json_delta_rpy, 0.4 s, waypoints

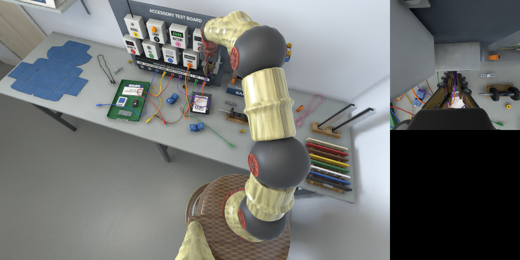R 747 154 193, 16 -4 -99, -25 -97 0, 10. Base. Camera 36 198 909, 43 2 -90, 5 -100 0

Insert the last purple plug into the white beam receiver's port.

{"arm": {"position": {"x": 10.6, "y": -1.6, "z": 1.8}, "rotation": {"roll": -0.4, "pitch": -1.7, "yaw": 0.5}, "grip": 0.00}, "base": {"forward": 0.1, "left": -0.2, "turn_left": 0.0}}
